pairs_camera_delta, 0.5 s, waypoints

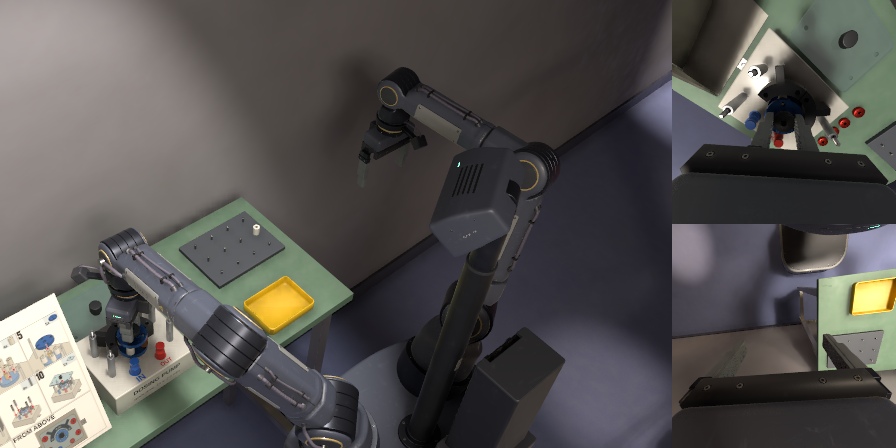R 100 -118 1868, -12 70 70, -73 42 -54, 110. L -400 204 1654, -12 70 71, 18 -69 70, 29. Base. Camera 1479, 12 -70 -71

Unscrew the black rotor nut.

R: position x=+0 y=+0 z=+0 | L: position x=+0 y=+1 z=-1 rotation rx=+2.7 ry=-17.4 rz=-17.2 grip=-29 | base forward=+0 left=+0 turn_left=+0.0
